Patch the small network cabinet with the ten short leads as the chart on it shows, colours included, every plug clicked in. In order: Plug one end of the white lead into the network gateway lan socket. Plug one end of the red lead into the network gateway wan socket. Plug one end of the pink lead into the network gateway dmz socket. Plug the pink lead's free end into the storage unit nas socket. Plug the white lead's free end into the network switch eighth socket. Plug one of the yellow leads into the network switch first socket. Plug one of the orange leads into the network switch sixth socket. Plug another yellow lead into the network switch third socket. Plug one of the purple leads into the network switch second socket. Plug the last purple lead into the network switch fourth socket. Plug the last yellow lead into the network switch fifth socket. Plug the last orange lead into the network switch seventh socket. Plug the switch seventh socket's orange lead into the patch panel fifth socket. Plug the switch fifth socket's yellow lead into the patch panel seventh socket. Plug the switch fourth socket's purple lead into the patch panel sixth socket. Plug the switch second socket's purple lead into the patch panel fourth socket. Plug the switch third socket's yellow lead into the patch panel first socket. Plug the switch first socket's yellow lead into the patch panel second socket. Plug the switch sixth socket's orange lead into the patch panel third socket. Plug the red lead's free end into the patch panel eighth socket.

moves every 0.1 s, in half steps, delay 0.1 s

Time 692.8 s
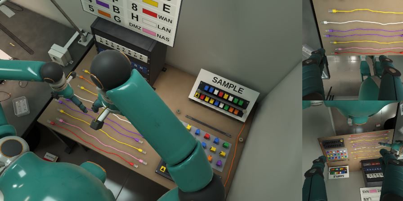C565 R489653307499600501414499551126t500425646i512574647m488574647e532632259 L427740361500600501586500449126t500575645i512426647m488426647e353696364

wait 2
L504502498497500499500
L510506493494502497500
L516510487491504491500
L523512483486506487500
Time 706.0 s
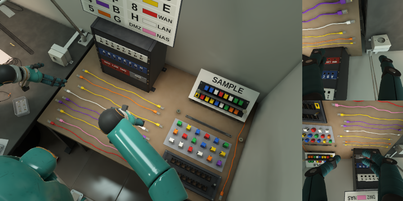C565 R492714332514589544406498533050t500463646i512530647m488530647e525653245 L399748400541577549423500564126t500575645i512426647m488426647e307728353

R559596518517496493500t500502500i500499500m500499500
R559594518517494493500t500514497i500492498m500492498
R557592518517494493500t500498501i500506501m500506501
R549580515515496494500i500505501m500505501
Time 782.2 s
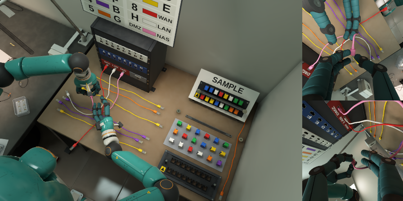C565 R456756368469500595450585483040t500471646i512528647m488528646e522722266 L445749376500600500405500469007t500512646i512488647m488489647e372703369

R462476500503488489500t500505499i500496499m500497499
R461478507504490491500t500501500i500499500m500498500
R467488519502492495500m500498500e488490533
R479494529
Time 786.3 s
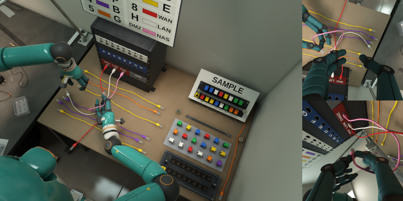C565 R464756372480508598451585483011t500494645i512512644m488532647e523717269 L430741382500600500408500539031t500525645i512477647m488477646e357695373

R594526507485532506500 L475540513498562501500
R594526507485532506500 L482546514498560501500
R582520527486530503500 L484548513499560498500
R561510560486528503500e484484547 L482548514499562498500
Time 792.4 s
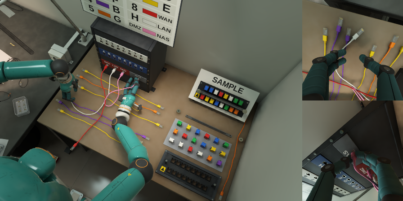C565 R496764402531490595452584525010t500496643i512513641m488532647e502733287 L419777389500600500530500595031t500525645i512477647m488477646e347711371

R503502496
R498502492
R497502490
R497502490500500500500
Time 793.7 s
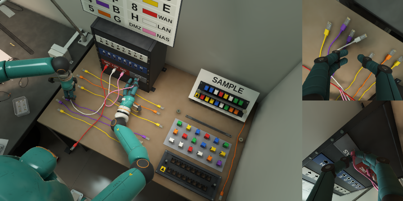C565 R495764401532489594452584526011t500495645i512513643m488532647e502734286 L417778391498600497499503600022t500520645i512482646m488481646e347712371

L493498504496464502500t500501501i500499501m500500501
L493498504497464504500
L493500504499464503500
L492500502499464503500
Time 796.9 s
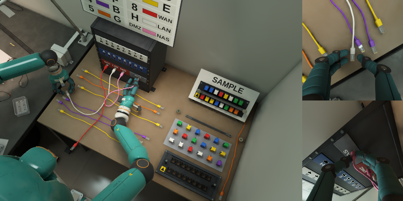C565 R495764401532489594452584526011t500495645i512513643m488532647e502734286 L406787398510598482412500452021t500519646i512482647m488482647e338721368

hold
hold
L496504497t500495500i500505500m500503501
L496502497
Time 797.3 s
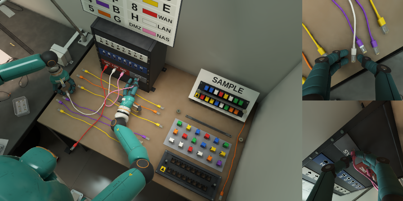C565 R495764401532489594452584526011t500495645i512513643m488532647e502734286 L407788398510598483412501452019t500518646i512483647m488483646e338721368

Lt500494500i500505500m500504501
Lt500494500i500506500m500505500
Lt500495500i500505500m500506500
Lt500499500i500501500m500506500
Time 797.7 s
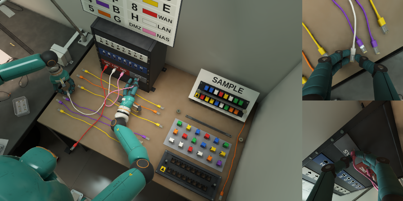C565 R495764401532489594452584526011t500495645i512513643m488532647e502734286 L407788398510598483412501452009t500513646i512487647m488485647e338721368

Lm500506500
Lt500495498i500505498m500503499
Lt500490496i500508497m500504498
Lt500487495i500510497m500506497
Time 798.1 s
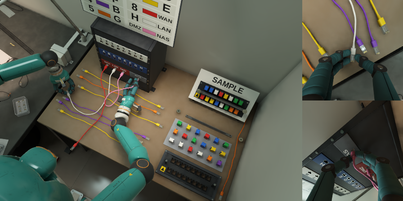C565 R495764401532489594452584526011t500495645i512513643m488532647e502734286 L407788398510598483412501452007t500512646i512488647m488487647e338721368

Lm500507497
Lt500494498i500506498m500504499
hold
Rt500512494i500482492
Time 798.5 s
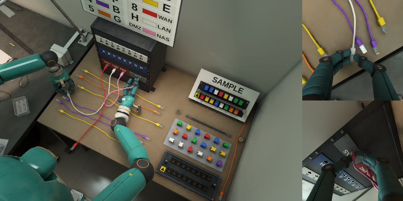C565 R495764401532489594452584526011t500495645i512513643m488532647e502734286 L407788398510598482412501452006t500511646i512488647m488487646e338721368

Rt500504498i500494498
Rt500499500i500501500m500501500
Rt500498500i500502500m500503500
Rt500497500i500502500m500504500
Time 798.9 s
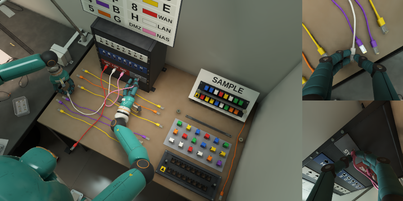C565 R495764400532489594452584526014t500493645i512516644m488533647e502734286 L407788398510598483412500452006t500511646i512488647m488487647e338721368

R499502498t500496500i500503500m500505500
Rt500479500i500514501m500511500
Rt500479500i500514502m500507500
Ri500509502m500503500
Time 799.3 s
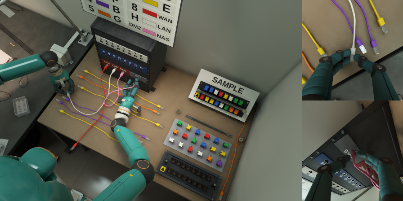C565 R495764400532490594452584526040t500477646i512526645m488542647e503734286 L407788398510598483412500452006t500511646i512488647m488487647e338721368

Rm500497500
Rm500495500
Rm500493500
R498500496499500498500m500493500 L497498499
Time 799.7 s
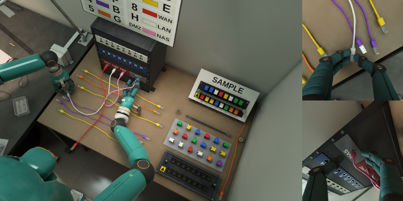C565 R495764400532490594452584525047t500470645i512529647m488539647e503734286 L407788398510598483412500452006t500511646i512488647m488487647e338721368

R491500478492500484500m500493500 L497470499
R485500458483500468500m500493500e531480481 L503438496501502502500
R492500459478500455500e532470488 L521418489505504502500t500496498i500504499m500503499
R500502470475500448500 L542414476509508504500t500496498i500503499m500503499e519456515
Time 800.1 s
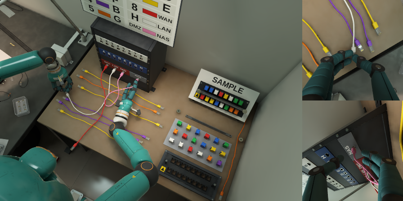C565 R493764394530493595467593518043t500470645i512529647m488531647e506732283 L407779398509598483412500453000t500506644i512494645m488490646e337719369

R503504480474498446500 L563428465510510506500t500500502i500502501m500503501
R504502482474498446500 L580440458509510504500
R506506481472500447500 L586450453509510504500m500503501
R505504479472500447500 L586446453512512505500t500499500i500501500m500501500
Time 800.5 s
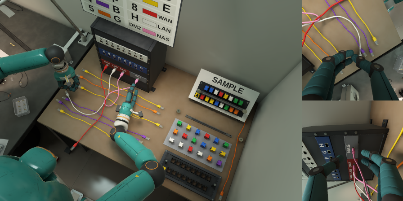C565 R494765389529502596511599495042t500470645i512529647m488529647e512723283 L424762388505599491408501461000t500506646i512495647m488493647e350710372

R508504473478500455500 L573452459509510504500t500494497i500504498m500504498
R508504480488500477500 L541476479t500491496i500507497m500506497
R503502492496500493500 L511496494t500490495i500508497m500507497
Lt500498499i500503499m500501500
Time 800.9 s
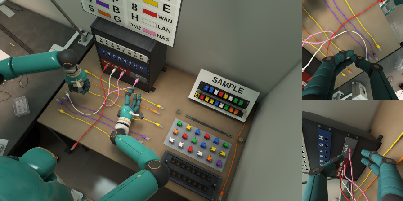C565 R495766385530506595532594485042t500470645i512529647m488529647e515719282 L434756383502600495406500465000t500503645i512496646m488495646e359707371

Li500502500
hold
Li500502499
L500500500
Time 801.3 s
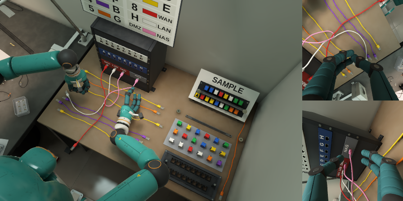C565 R495766385530505595532594485042t500470645i512529647m488529647e515719282 L434756383502600495406500465000t500504645i512496647m488495646e359707371

hold
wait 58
R508492485497502520500 L478510514501488502500
R515482469496504540500 L454520529501476502500t500502500i500498500m500498500
R521476458494506553500 L436526541503468501500t500511501i500490501m500490501
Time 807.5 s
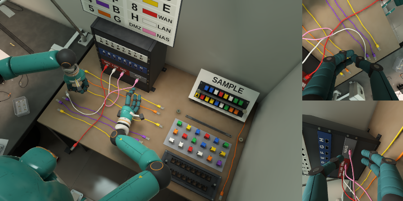C565 R496765383530510595522596483042t500470645i512529647m488529647e516718281 L430758385502600495409500459000t500504645i512496646m488495646e358707372

R521474455493508560500 L426530548504462503500t500519500i500483500m500483500
R525474453492512563500 L421532551504460503500t500518500i500483500m500484500
R524474451492514563500 L422534550504460503500
R524472451492518563500e531454447 L425540546504458503500t500505500
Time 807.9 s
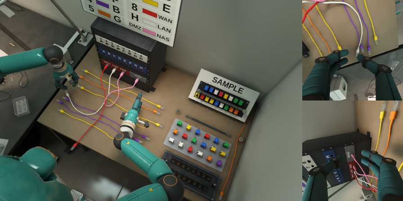C565 R501760372528527592476595479042t500470645i512529647m488529647e525711269 L414764395501600498424500435025t500522645i512480647m488480646e345710371

R525474453491520561500 L434546542504458503500i500498500
R525472453490522559500 L461554525503468501500
R525474453490526557500 L487554509501480502500
R525474453490528557500 L500534500
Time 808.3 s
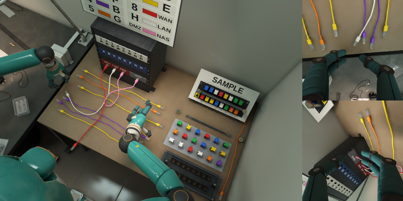C565 R506754361525545586433572481042t500470645i512529647m488529647e531701257 L403775403501600499444500417031t500525645i512477647m488476646e335714370

R525474453489530556500
R525474453488534554500 L500500500502500499500
R525474453488536554500
R527476452487538552500
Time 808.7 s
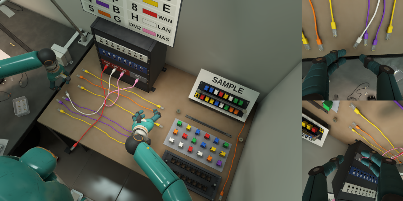C565 R511749351522562576407537497042t500470645i512529647m488529647e534692246 L403778403500600500446500416031t500525645i512477647m488476646e336716369

R525476453487538548500
R520478460487536541500
R515482469489530531500
R509490482493516517500
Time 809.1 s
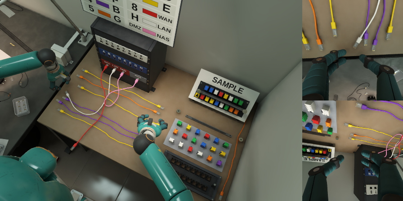C565 R516744340518575563403502524042t500470645i512529647m488529647e534682236 L403778403500600500446500416031t500525645i512477647m488476646e336716369

hold
hold
R501500502500500500500
L502500499500502500500t500496500i500504500m500504500
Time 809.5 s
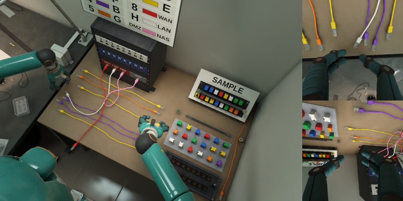C565 R516743339517576562403500526042t500470645i512529647m488529647e533681236 L403778403500600500446500416031t500525645i512477647m488476646e336716369

R500500500 L503502494500512500500i500505500m500505500
L506504490500524500500t500496500
L507506487498530501500i500502499
L509506486498532501500i500501500
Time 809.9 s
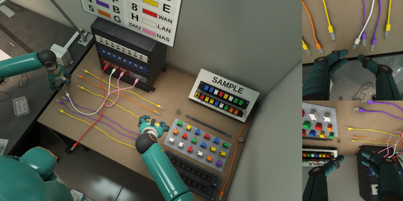C565 R516743340517576562403500526042t500470645i512529647m488529647e533681236 L404778401500600500436500423023t500521645i512481647m488481646e336716369

L509506486500532500500t500497499i500503499m500502499
L509506486500532500500t500501500i500499500m500499500e501494502
L507512487500530500500t500497499i500502499m500503499
L506520490500526500500t500500501i500499501m500500501
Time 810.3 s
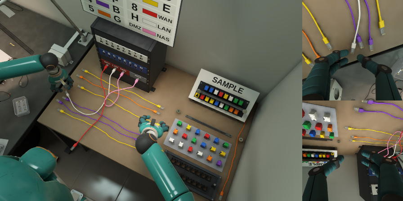C565 R516743339517576562403500526042t500470645i512529647m488529647e533681236 L405780398500600500420500441021t500519645i512482646m488482646e337716369

L503534494500516500500t500500501
L502540499
L500536500
R500500500 L498524501
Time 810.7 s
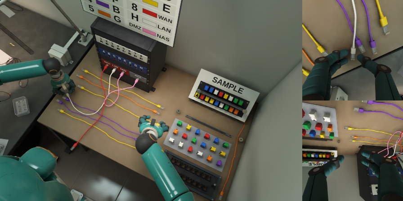C565 R516743339517576562403500526042t500470645i512529647m488529647e533681236 L406787397500600500414500449021t500519646i512481647m488482647e338719368

L500512500
Lm500499500
hold
hold
L499504498t500495500i500503500m500504500
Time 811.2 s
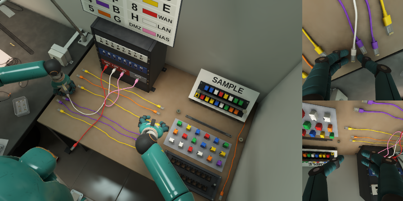C565 R516743339517576562403500526042t500470645i512529647m488529647e533681236 L406789397500600500414500449020t500519646i512482646m488482646e338720368

L499502498i500504500
Lt500494500m500505500
L500502500t500494499i500505500m500505500
Lt500494499i500504500m500505500
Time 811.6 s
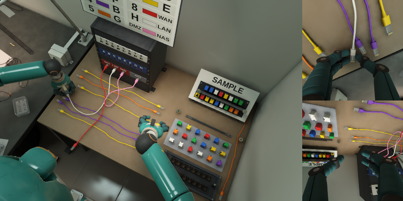C565 R516743339517576562403500526042t500470645i512529647m488529647e533681236 L406789397500600500414500449011t500515646i512486646m488487647e338720368

Lt500497500i500504500m500505500
Lt500497499i500501499m500501499
Lt500493497i500503498m500504498
Lt500490495i500506497m500506497
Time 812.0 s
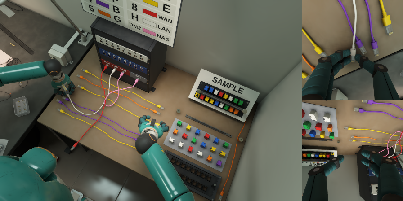C565 R516743339517576562403500526042t500470645i512529647m488529647e534681236 L406789397500600500414500449009t500513646i512487646m488488647e338720368

Lm500507497
Lt500491496i500507498m500507497
hold
R496502502500498500500 L500496500
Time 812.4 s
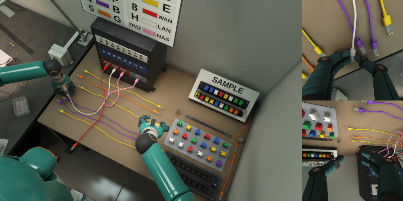C565 R516743339517576562403500526042t500470645i512529647m488529647e534681236 L406789397500600500414500449007t500512645i512487646m488489646e338720368

R480506508507488492500 L500468500
R459510517514476484500 L504436498500502500500
R442512524519464476500 L519418490500506500500
R433516528524458472500 L541416479498510501500
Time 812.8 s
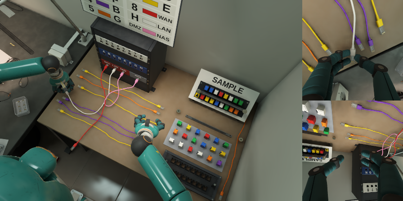C565 R509745343514569571401510510042t500470645i512529647m488529647e534685238 L408777396500600500413500450007t500512645i512487646m488489646e338715370

R428518531525458471500e501544524 L565424468498512501500
R428518531527460470500e499550528 L579438461500512500500
R428516531529460469500e496560527 L585446455500512500500
R426518532532462470500e493568526 L584448454498512501500
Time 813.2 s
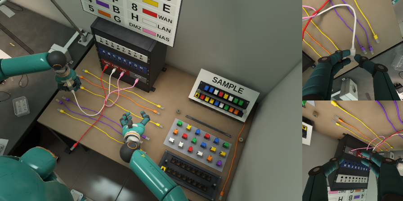C565 R495748350505553584406530487042t500470645i512529647m488529647e534693242 L421764389500600500409500458007t500512645i512487646m488489646e347711371

R427516534533464469500 L585446455500514500500
R427516534535464468500 L584448458500514500500
R425518533536466470500 L573458462500510500500
R423518534538468469500 L555466471500508500500
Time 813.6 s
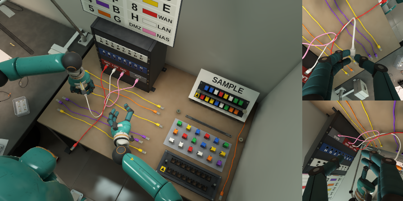C565 R476752358488529595424559473042t500470645i512529647m488529647e530713249 L441752378499600500405499467007t500512645i512487646m488489646e368705370

R422516537541470470500 L530480484
R424516536541474471500e458592522 L509494495
R433516531536478474500 L500500500e497494504
R448512525528484481500
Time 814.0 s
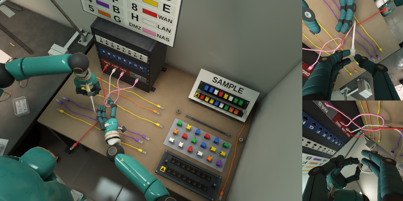C565 R459755366473506596445581480042t500470645i512529647m488529647e522732255 L445749376499600500405499469007t500512645i512487646m488489646e372703370

R471504513517490489500
R490502503
hold
hold
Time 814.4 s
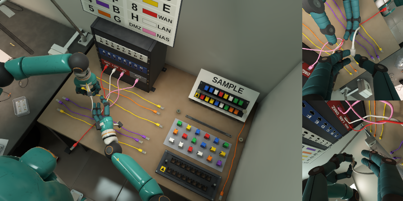C565 R456756368469500595450585483042t500470645i512529647m488529647e518737255 L445749376500600500405500469007t500512645i512487646m488489646e372702370

hold
hold
hold
Li500508497
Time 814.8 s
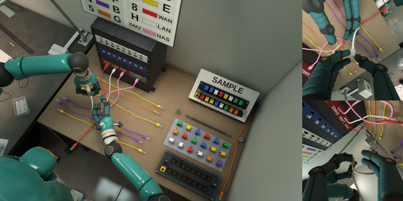C565 R456756368469500595450585483042t500470645i512529647m488529647e519737255 L445749376500600500405500469007t500512645i512487646m488489646e372702370

R497498499t500504500i500496500m500495500
R486488499498496496500t500505500i500495500
R471478497495494494500i500495500m500495500
R463472499492492493500t500504499i500497499m500496499
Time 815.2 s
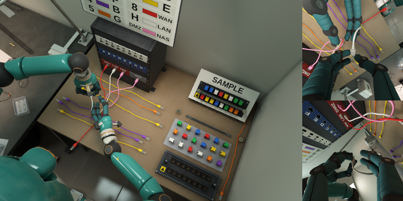C565 R454754367467502594451585482035t500474645i512526647m488525647e519735256 L445749376500600500405499469007t500512645i512488646m488489646e372702370

R463476503491492491500t500513496i500490497m500489497
R470486516495494494500t500505499i500496499m500496499
R478496527t500511497i500491498m500491498
R489500522t500494503i500504502m500505502
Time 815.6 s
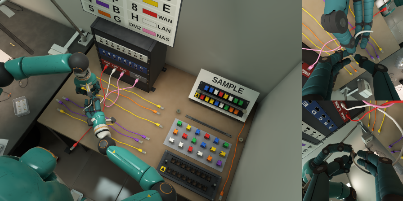C565 R446750370463508593456586475018t500483643i512518645m488518645e520727267 L445749376500600500405499469007t500512645i512488646m488488646e372702370

Rt500493502m500507502
Rm500509502
Rm500504501
Rm500501500
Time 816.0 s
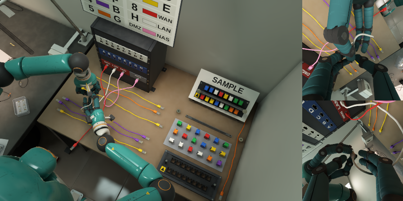C565 R445750371463508593456586475030t500476645i512522647m488525647e519727268 L445749376500600500405499469007t500512645i512488646m488488646e372702370

hold
Rt500509500i500490500m500508499
Rt500521497i500478492
Rt500520497i500478491m500507500
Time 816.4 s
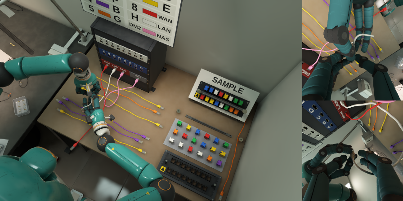C565 R445750371463508593456586475020t500484645i512514646m488529646e519727268 L445749376500600500405499469007t500512645i512488646m488488646e372702370

Ri500479489
Rt500513495i500479488
Rt500519492
Ri500480489
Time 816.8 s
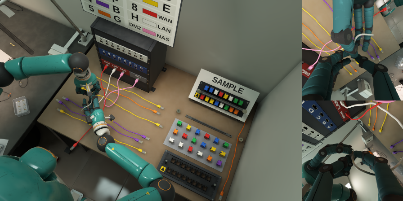C565 R445750372463508593456586475013t500491645i512510643m488532647e519727268 L445749376500600500405500469007t500512645i512488646m488488646e372702370

hold
Ri500479488
Rt500516492
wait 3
Lt500493498i500505498m500506498
Lt500498499i500502499m500502499
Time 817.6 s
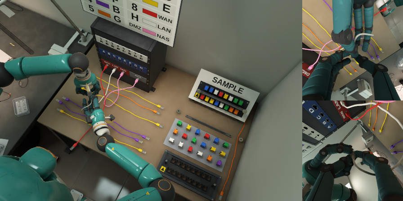C565 R445750372463508593456586475012t500493645i512511644m488532647e519727268 L445749376500600500405500469007t500513645i512488646m488488646e372702370

Lt500501500i500499500m500499500
Lt500502499i500498500m500497500
Lt500503499i500496500m500496500
Lt500504500i500495500m500496500
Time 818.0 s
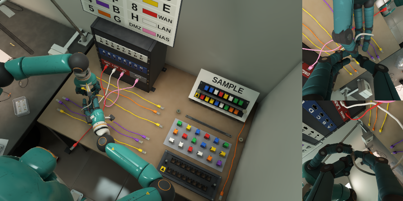C565 R445750371463508593456586475012t500493645i512511644m488532647e519727268 L445749376500600500405500469011t500515646i512487646m488487646e372702370

Lt500509500i500491500m500491500
hold
Li500494500
Lt500502500
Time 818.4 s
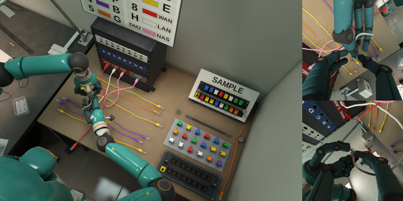C565 R445750371463508593456586475012t500493645i512511644m488532647e519727268 L445749376500600500405500469028t500523645i512479646m488479646e372702370

L500496500
L500470500m500499500
L495444503502502499500e492450506
L469450514512516498500e462448513
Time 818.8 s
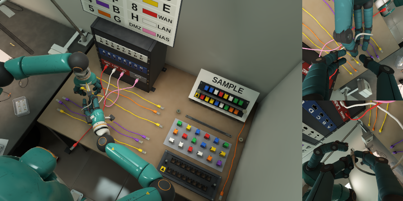C565 R445750371463508593456586475012t500493645i512511644m488532647e519727268 L445746376500600500405500469030t500524645i512477646m488477646e372701370

R504500500500502500500 L441470526522532495500
R530496500496510500500 L426494532529542494500
R562486501494518501500 L426506535531544495500
R587478502492526502500 L427510534533546494500
